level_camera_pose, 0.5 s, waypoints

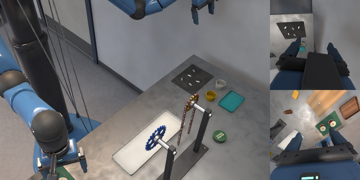R -201 737 369, 1 100 -2, -96 1 -28, 94. L 350 738 1216, 25 97 3, 80 -23 55, 94. Camera 1032, 0 73 69, 100 0 0
R450684342501600498404501472094 L588684554525597503580477555094

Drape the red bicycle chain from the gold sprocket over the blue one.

L578689529555584496583445493074
